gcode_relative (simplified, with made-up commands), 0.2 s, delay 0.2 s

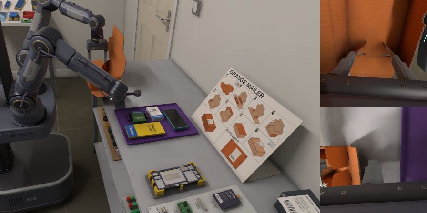R 479 -273 806, 21 70 -68, 4 -70 -71, 0. L 428 83 863, 0 0 -100, -100 -6 0, 78. Base. Camera 229 -1300 1479, 35 76 -54, 93 -34 12

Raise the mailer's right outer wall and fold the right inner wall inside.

T2 G91 G1 X0.0 Y0.0 Z0.0 A0.0 B0.0 C0.0 S79.2
